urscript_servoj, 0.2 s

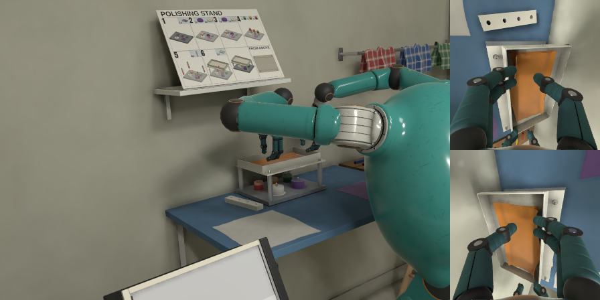R joints 117 50 -84 102 76 -77 -100, 569 -52 186, 44 1 -90, -90 -1 -44, 26, tips 0 -22 146, 12 21 146, -12 21 147. L joints 103 62 -69 110 -107 83 71, 565 143 187, 43 -1 -90, 90 -1 43, 27, tips 0 23 146, 12 -22 147, -12 -22 147. Torso joints 425. Base. Camera -725 1092 558, 84 -50 -21, -52 -85 -7
servoj([2.0494, 0.8661, -1.4662, 1.7824, 1.3312, -1.3473, -1.7380]) # right
rq_move(202) # right
set_thumb([0.000, -0.022, 0.146]) # right
set_index([0.012, 0.021, 0.146]) # right
set_middle([-0.012, 0.021, 0.147]) # right
servoj([1.8028, 1.0893, -1.1995, 1.9146, -1.8761, 1.4505, 1.2434]) # left
rq_move(200) # left
set_thumb([0.000, 0.023, 0.146]) # left
set_index([0.012, -0.022, 0.147]) # left
set_middle([-0.012, -0.022, 0.147]) # left
set_torso([0.425])
set_base([0.000, 0.000, 0.0000])

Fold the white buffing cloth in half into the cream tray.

servoj([2.0678, 0.8909, -1.4574, 1.8620, 1.3165, -1.3729, -1.6807]) # right
rq_move(198) # right
set_thumb([0.000, -0.023, 0.146]) # right
set_index([0.012, 0.022, 0.146]) # right
set_middle([-0.012, 0.022, 0.147]) # right
servoj([1.8113, 1.1187, -1.1849, 1.9909, -1.8797, 1.4717, 1.2895]) # left
rq_move(198) # left
